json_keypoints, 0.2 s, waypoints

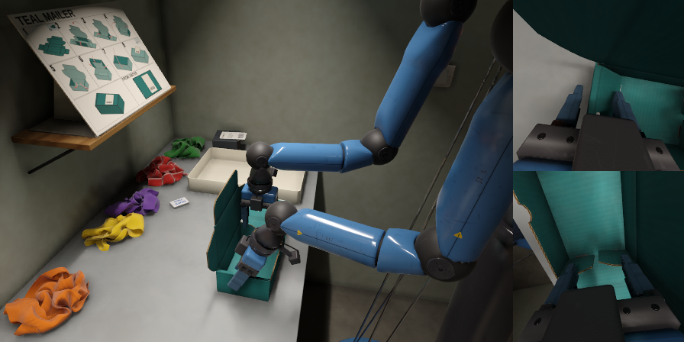R 477 -105 898, 0 0 -100, 100 -7 0, 74. L 499 85 876, 46 -3 -89, -6 -100 0, 51. Base. Camera 338 738 1548, 15 -86 -48, -98 -18 1
{"right": {"points": [478.0, -104.5, 1018.3, 430.7, -101.8, 898.4, 524.2, -108.4, 898.1]}, "left": {"points": [443.4, 88.3, 982.2, 496.5, 49.6, 875.7, 501.0, 120.4, 875.8]}, "base": [0.0, 0.0, 0.000]}

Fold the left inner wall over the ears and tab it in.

{"right": {"points": [477.6, -105.5, 1010.0, 428.6, -102.2, 890.9, 522.3, -108.4, 889.2]}, "left": {"points": [439.6, 88.0, 950.8, 508.3, 54.4, 853.7, 512.1, 113.6, 853.9]}}
